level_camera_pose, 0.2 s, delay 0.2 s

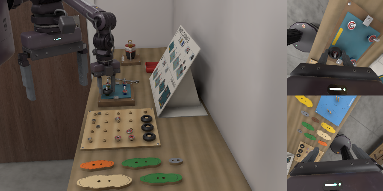R -187 259 662, 0 100 0, -77 0 -64, 110. L -164 525 1291, 0 100 0, 90 0 44, 43. Base. Camera 571, -1 39 92, 100 2 0
R453565415500600500423500436110 L459631573500600500590500544043 B500500500

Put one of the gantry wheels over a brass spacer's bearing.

L459631573500600500590500545058
